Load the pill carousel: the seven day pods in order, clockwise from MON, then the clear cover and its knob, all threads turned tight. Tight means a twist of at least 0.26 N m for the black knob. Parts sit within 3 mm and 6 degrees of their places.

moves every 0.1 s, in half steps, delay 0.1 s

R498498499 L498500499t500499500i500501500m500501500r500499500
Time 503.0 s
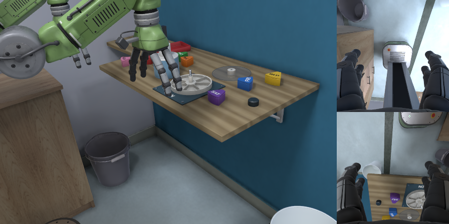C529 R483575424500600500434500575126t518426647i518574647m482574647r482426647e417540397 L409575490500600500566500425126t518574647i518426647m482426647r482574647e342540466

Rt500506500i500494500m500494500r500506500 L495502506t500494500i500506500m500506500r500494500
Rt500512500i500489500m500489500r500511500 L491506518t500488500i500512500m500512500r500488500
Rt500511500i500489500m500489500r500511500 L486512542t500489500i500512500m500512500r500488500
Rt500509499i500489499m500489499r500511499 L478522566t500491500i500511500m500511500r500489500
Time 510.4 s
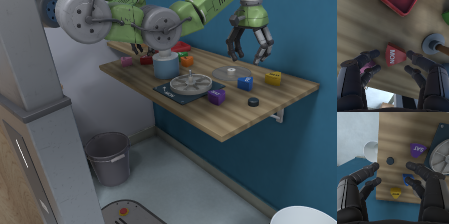C529 R552575455500600500429500570053t518465646i518534647m482534647r482466647e488540423 L462602581500600500583500444052t518534646i518466647m482466647r482534647e421547516

L498528499t500495499i500508498m500508498r500492498
L498516499t500497500i500504500m500504500r500496500
L498506499i500505500m500505500r500495500
Lt500496501i500503501m500503501r500497501
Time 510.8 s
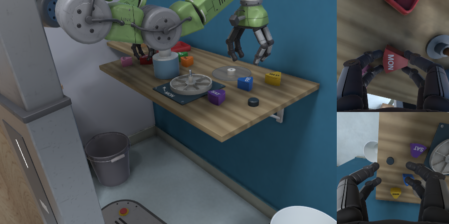C529 R552575455500600500429500570053t518465646i518534647m482534647r482466647e488540423 L462608581500600500583500444039t518528646i518473646m482473646r482527646e421549516

Lt500499500i500501500m500501500r500499500
Lt500496499i500506498m500506498r500494498
Lt500493497i500512496m500512496r500489496
L498500499t500492497i500513496m500513496r500487496
L498496499
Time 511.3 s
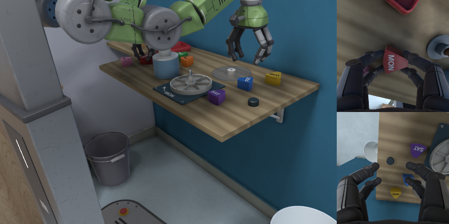C529 R552575455500600500429500570053t518465646i518534647m482534647r482466647e488540423 L462608581500600500583500444033t519525646i518476646m482476646r482524646e421549516

L498486499
L498470499
L498444493
L497424482500496500500
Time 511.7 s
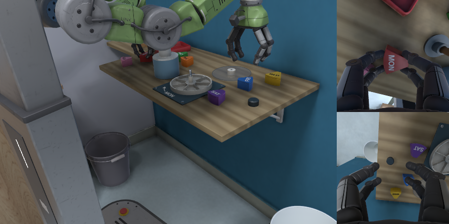C529 R552575455500600500429500570053t518465646i518534647m482534647r482466647e488540423 L462604581500600500583500444033t519525646i518476646m482477646r482524646e421548516

L498418451500490500500
L500424418499482502500
L505438396499474502500
L510450387499466502500
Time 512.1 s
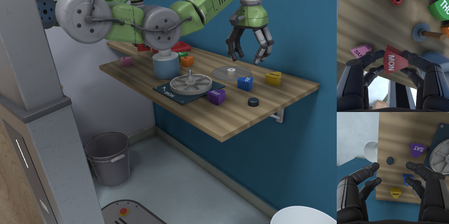C529 R552575455500600500429500570053t518465646i518534647m482534647r482466647e488540423 L462587569500600501588500453033t519525646i518476646m482477646r482524646e418544509

L517462383497458500500
L524468383497450500500
L531474384497446500500
L537478387497444500500
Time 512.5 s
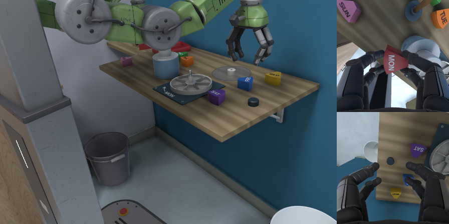C529 R552575455500600500429500570053t518465646i518534647m482534647r482466647e488540423 L467579543500600501599500484033t519525646i518476646m482477646r482524646e413543496

L544482388497444500500
L552484389497444500500
L559488392497448500500
L566494396497452500500
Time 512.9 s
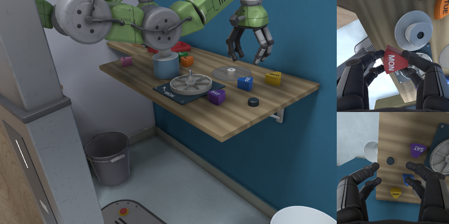C529 R552575455500600500429500570053t518465646i518534647m482534647r482466647e488540423 L478575519500600501597500526033t519525646i518476646m482477646r482524646e412541489

L574506403498458499500
L577520408498464499500
L568542421498474499500e552526489
L554562441498484499500
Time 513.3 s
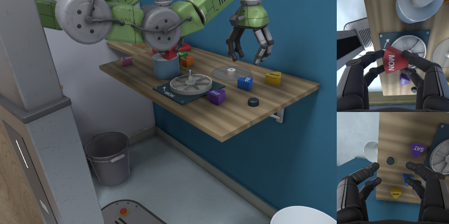C529 R552575455500600500429500570053t518465646i518534647m482534647r482466647e488540423 L494578499499600501585500553033t519525646i518477646m482477646r482524646e421542487

L532578467498490499500e515536495
L512580486
L500562497
L497540500
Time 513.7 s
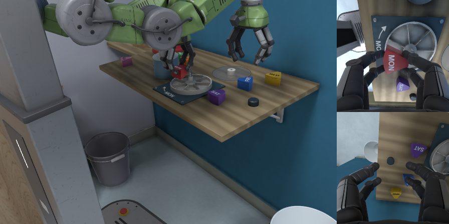C529 R552575455500600500429500570053t518465646i518534647m482534647r482466647e488540423 L500595493498600500582501558033t519525646i518477646m482477646r482524646e426549486

L497518500500500497500
hold
L498500499
hold
L498500499
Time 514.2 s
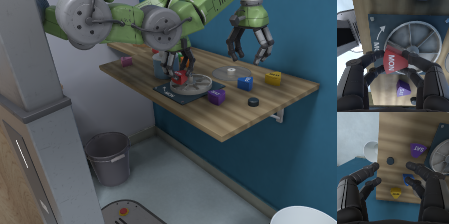C529 R552575455500600500429500570053t518465646i518534647m482534647r482466647e488540423 L500598493500600500582500558033t519525646i518477646m482477646r482524646e425553486

L497510500
L496522502497502500500
L496526502
L497524500
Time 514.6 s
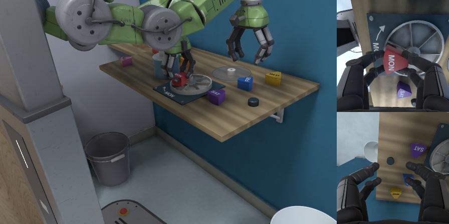C529 R552575455500600500429500570053t518465646i518534647m482534647r482466647e488540423 L500601493499600499582501557033t519525646i518477646m482477646r482524646e425554486

L498518499
L498514499m500510497r500490497
L498508499t499497500i500506499m500505499r500495499
Lt499504500i500496500m500496500r500504500
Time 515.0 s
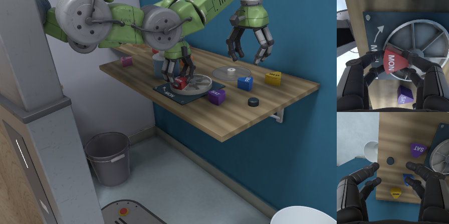C529 R552575455500600500429500570053t518465646i518534647m482534647r482466647e488540423 L500606493499600499582501557032t519525646i518476646m482477646r482523646e424556486

Lt499509501i500490501m500489501r500511501
Lt499510501i500489501m500489501r500511501
Lt500508501r500511501
Lt500503500i500496500r500504500
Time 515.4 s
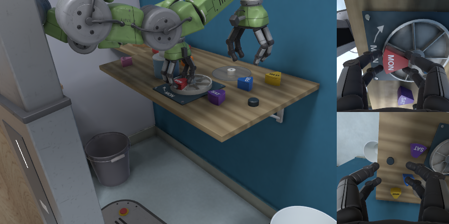C529 R552575455500600500429500570053t518465646i518534647m482534647r482466647e488540423 L500606493499600499582501557047t518533646i518469647m482469646r482531646e424556486

hold
Lt500499500r500499500
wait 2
L497486500
L499472502
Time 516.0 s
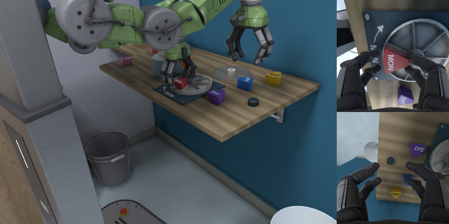C529 R552575455500600500429500570053t518465646i518534647m482534647r482466647e488540423 L500606493499600499582501557054t518535647i518465647m482465647r482535647e424556486

L505454510
L512442523
L526446552500502500500
L541458581502504501500
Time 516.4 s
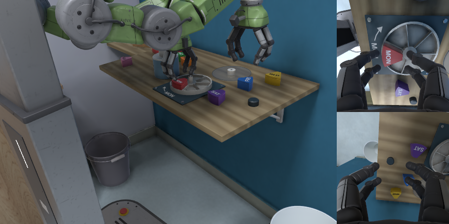C529 R552575455500600500429500570053t518465646i518534647m482534647r482466647e488540423 L501597495500600499582501557054t518535647i518465647m482465647r482535647e427552487

L544472602502506501500
L539482611501508498500
L528490614501508498500
L518494616501510498500
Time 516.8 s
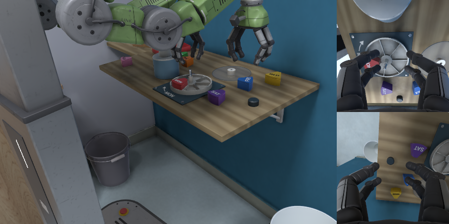C529 R552575455500600500429500570053t518465646i518534647m482534647r482466647e488540423 L511590516499600499585501553054t518535647i518465647m482465647r482535647e439544495

L506498619503510497500
L497502619503508497500
L487508616503508497500
L479514609
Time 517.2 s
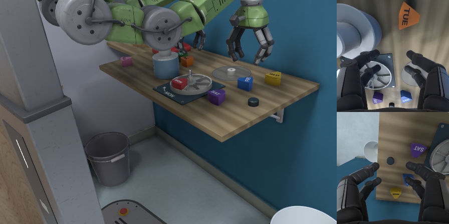C529 R552575455500600500429500570053t518465646i518534647m482534647r482466647e488540423 L513590542499600499588501547054t518535647i518465647m482465647r482535647e446539507

L479526585503504500500
L483536557
L491538526501500498500
L495530506
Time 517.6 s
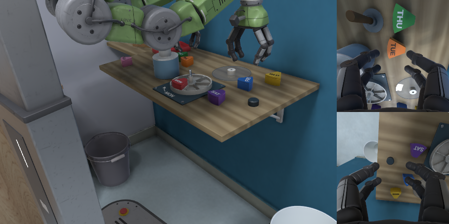C529 R552575455500600500429500570053t518465646i518534647m482534647r482466647e488540423 L510595561499600500590501544054t518535647i518465647m482465647r482535647e447538517

L497516497
hold
hold
hold
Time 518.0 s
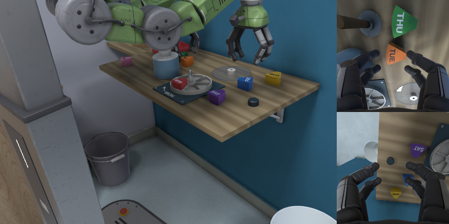C529 R552575455500600500429500570053t518465646i518534647m482534647r482466647e488540423 L509600562500600500589500545054t518535647i518465647m482465647r482535647e447540517

L499508502501504498500
L499518502501506498500t500497500i500503500m500503500r500497500
L498528499500506500500t500491500i500508500m500509500r500492500
L498532499t500498500i500502500m500502500r500498500
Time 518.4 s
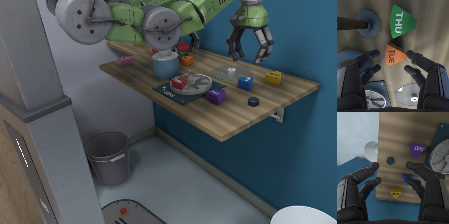C529 R552575455500600500429500570053t518465646i518534647m482534647r482466647e488540423 L510602563500600500590500543053t518534647i518465647m482466647r482534647e447541517

L498526499t500495499i500508499m500508499r500492499
L497516500t500497500i500502500m500503500r500498500
Lt500495500i500505500m500505500r500495500
Lt500496500i500504500m500504500r500496500
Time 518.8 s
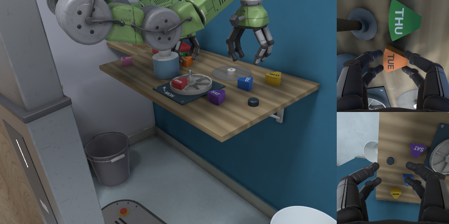C529 R552575455500600500429500570053t518465646i518534647m482534647r482466647e488540423 L510608563500600500591500541040t518528646i518472646m482473646r482528646e447543517

Lt500498499i500504499m500505499r500495499
L498500499t500495498i500509497m500509497r500491497
Lt500493498i500511497m500512497r500489497
Lm500511497
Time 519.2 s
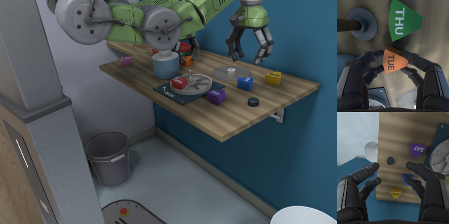C529 R552575455500600500429500570053t518465646i518534647m482534647r482466647e488540423 L510608563500600500591500541034t519525646i518475646m482475646r482525646e447543517

L498496499t500492498i500511497m500512497r500488497
L497486500
L498474499i500511497
L502458491500502500500m500512497
L508444478501504498500t499492498i500512497r500488497
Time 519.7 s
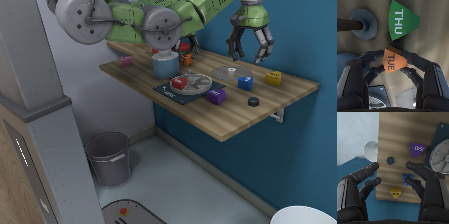C529 R552575455500600500429500570053t518465646i518534647m482534647r482466647e488540423 L510605563500600500591500541032t519524646i518476646m482477646r482524646e447542517

L520444449501510496500
L531454421501520496500
L529466403504530493500
L519476392502540489500e478514446
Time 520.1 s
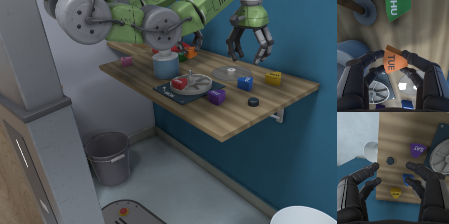C529 R552575455500600500429500570053t518465646i518534647m482534647r482466647e488540423 L514594552503600501594497533032t519524646i518476646m482477646r482524646e447540511

L501482389502548486500e459520446
L482486392500552484500
L459492398497550485500
L441494406497544485500
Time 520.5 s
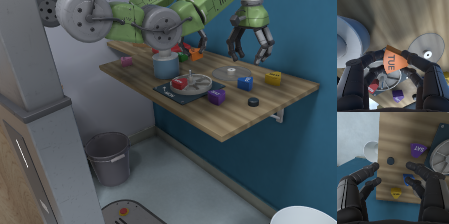C529 R552575455500600500429500570053t518465646i518534647m482534647r482466647e488540423 L516590528514599501599486499032t519524646i518476646m482477646r482524646e438545499

L429498417498534490500
L424500432497524495500
L434506451497514497500
L451516468
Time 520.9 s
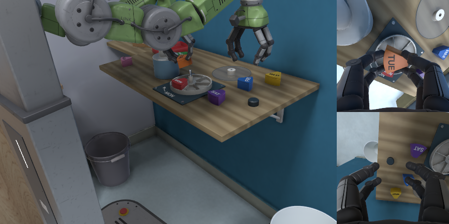C529 R552575455500600500429500570053t518465646i518534647m482534647r482466647e488540423 L502589510522597496594478473032t519524646i518476646m482477646r482524646e418551489

L475524483
L491524495
L497516500
hold
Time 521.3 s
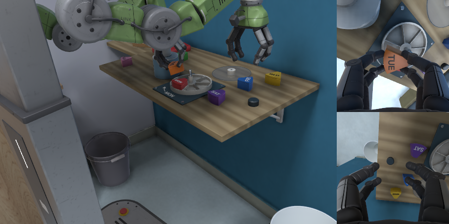C529 R552575455500600500429500570053t518465646i518534647m482534647r482466647e488540423 L496593505522597494593477471032t519524646i518476646m482477646r482524646e411554487

hold
hold
hold
L501508498
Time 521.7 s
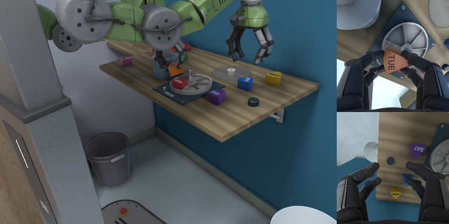C529 R552575455500600500429500570053t518465646i518534647m482534647r482466647e488540423 L496594505522597494593477472032t519524646i518476646m482477646r482524646e411554487

L504518495500502500500
L503526497
L500528500
L497524500
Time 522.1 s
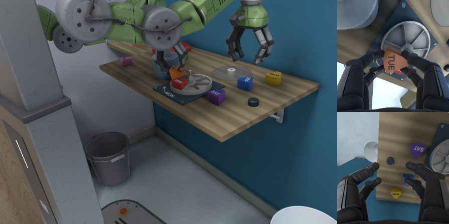C529 R552575455500600500429500570053t518465646i518534647m482534647r482466647e488540423 L496598505521597494593478471032t519524646i518476646m482477646r482524646e411555487

L496516499
L494512500
L493512499i500511497
L493508499501496498500t499495499i500508498m500508498r500492498
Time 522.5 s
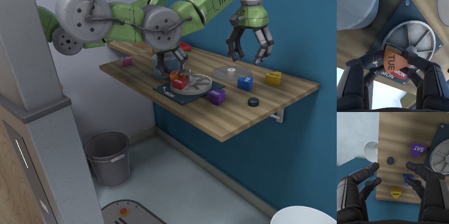C529 R552575455500600500429500570053t518465646i518534647m482534647r482466647e488540423 L496602505522597494593478471032t519524646i518476646m482477646r482524646e410556487

L497502497501490498500t499500500i500501500m500501500r500499500
L498500496500484500500t500506501i500494501m500493501r500506501
L497500495498480499500t500503500i500496501m500496500r500504500
L497500495500480500500t500508500i500490501m500490500r500510501
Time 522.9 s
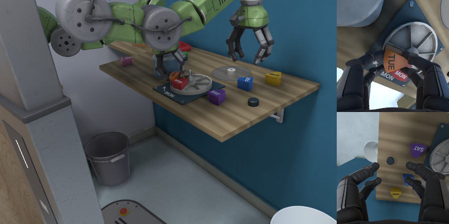C529 R552575455500600500429500570053t518465646i518534647m482534647r482466647e488540423 L496603505522597496595477477035t519526647i518475646m482475647r482525646e409557486

L497500495500480500500t499503500i500497500m500497500r500505500
L498500496500482500500t500506500i500493500m500493500r500507500
L498502496500488500500t500505500i500495500m500495500r500505500
L498500499500494500500i500495500
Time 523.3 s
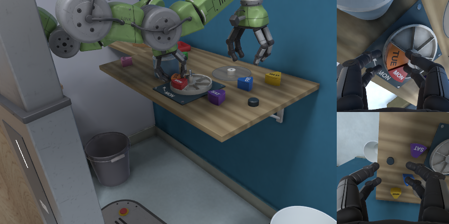C529 R552575455500600500429500570053t518465646i518534647m482534647r482466647e488540423 L495604504523597499597477492048t518532647i518468647m482468647r482532647e408558485

hold
hold
hold
R505502507 L498486499
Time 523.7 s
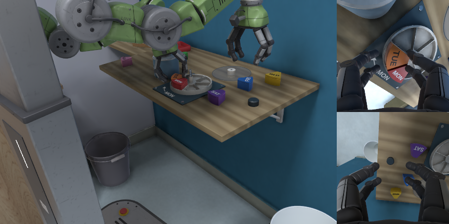C529 R552575455500600500429500570053t518465646i518534647m482534647r482466647e488540423 L495604504523597500597477494057t519537647i518464647m482464647r482536647e408558485

R512508516500496500500 L497470500t500498500i500502500m500501500r500499500
R523518528500484500500 L493450502500498500500t500496499i500506499m500506499r500494499
R536526541500470500500e537506524 L483434507500492500500t500498500i500502500m500501500r500499500e503492500
R545532552501450498500 L458434521500472503500
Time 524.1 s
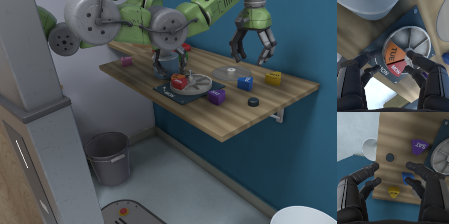C529 R556578460499600500423500564053t518465646i518534647m482534647r482466647e491541425 L494596504523597500597477496051t519534646i518467646m482466646r482534646e408556485

R550534559501430498500 L432446536499452504500
R550534559501418498500 L420462547499430504500i500499500m500499500r500501500
R547532556503412497500 L420478552498414506500
R545530555503410497500 L432488555496404507500
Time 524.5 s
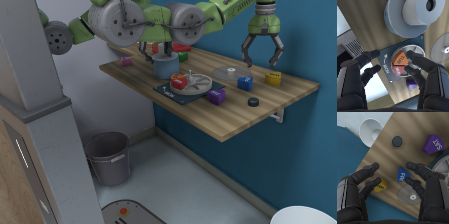C529 R568586472499600499401499516053t518465646i518534647m482534647r482466647e502541433 L480585513519598508591479536052t519534647i518466647m482465647r482535647e402554484

R548532555503410497500e544480538 L443492554496398507500
R551536557503414497500e548478539 L451494553495396506500
R552536559503422497500 L460498552493394505500
R548532555501440498500 L464502554495394503500
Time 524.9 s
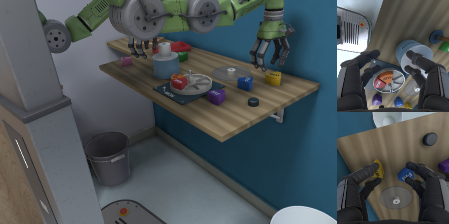C529 R578594485499600499412499452053t518465646i518534647m482534647r482466647e513537442 L468583525507599514541485590053t519534647i518466647m482465647r482535647e401553484

R540526548503460497500 L468500555495394503500
R526520534503480497500 L474500554494394500500
R516512519503492497500 L477502554494394498500
R506502508 L481502558495396496500
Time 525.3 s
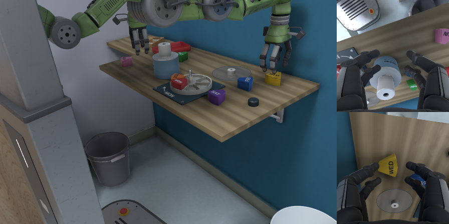C529 R587599494499600499427499431053t518465646i518534647m482534647r482466647e523532450 L462584537496599509462490592053t519534647i518466647m482465647r482535647e406552488

L486502562497396497500
R498498499 L491502566498398496500
L495502570498398493500
L503504576500400494500
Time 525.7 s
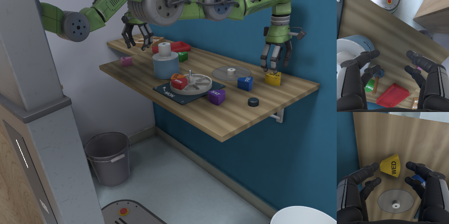C529 R587600495500600500428500431053t518465646i518534647m482534647r482466647e523532451 L460585551495600502408494538053t519534647i518466647m482465647r482535647e412549496

L510504586501404496500
L519504594502418494500
L528506596502434494500
L529510583504458495500
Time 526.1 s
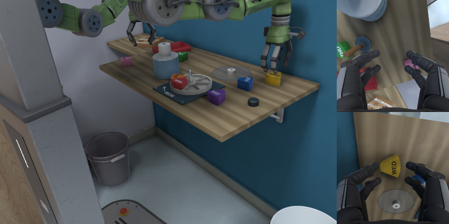C529 R587600495500600500428500431053t518465646i518534647m482534647r482466647e523532451 L463586570498600498404498472053t519534647i518466647m482465647r482535647e420550510

R498498499 L524514563504478498500
L515520532
L505522507
L498514496
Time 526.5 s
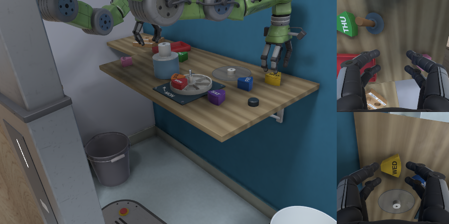C529 R587600495500600500428500431053t518465646i518534647m482534647r482466647e523532451 L468591582499600499410498457053t519534647i518466647m482465647r482535647e427552522

hold
hold
hold
R498508499
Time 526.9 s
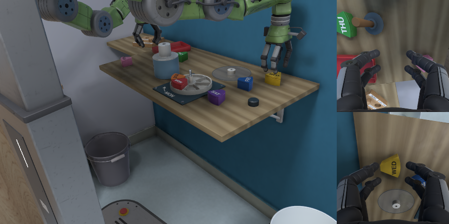C529 R587600495500600500428500431053t518465646i518534647m482534647r482466647e523532451 L468592582499600500410499457053t519534647i518466647m482465647r482535647e426553522

R498516499499502502500t500502500i500497500m500497500r500503500
R497526497t500508500i500492500m500492500r500508500
R497530497t500502500i500498500m500498500r500502500
R496526499t500505500i500493499m500493499r500507499
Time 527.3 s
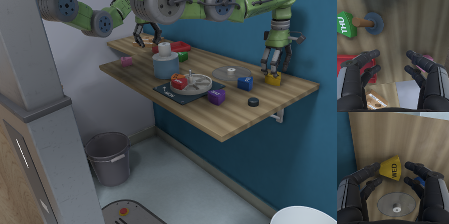C529 R587605495499600499427499432045t518469646i518530647m482530647r482470647e524533451 L468592582499600500410499457053t519534647i518466647m482465647r482535647e426553522

R498514499t500502500i500498500m500498500r500502500
R498506499t500504500i500495500m500495500r500505500
Rt500504500i500496500m500496500r500504500
Rt500502500i500499500m500499500r500501500
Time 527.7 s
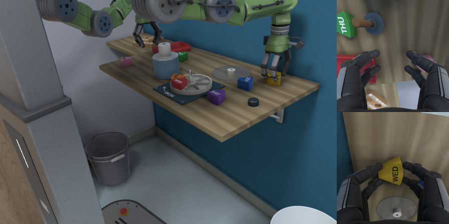C529 R587608495499600500427499432038t518472646i518527646m482527646r482473646e524534451 L468592582499600500410499457053t519534647i518466647m482465647r482535647e426553522

Rt500503499i500496499m500496499r500505499
Rt500506498i500491497m500491497r500510497
Rt500508497i500487496m500487496r500513496
R497496497
R497486497t500508498i500487497m500488497r500512497
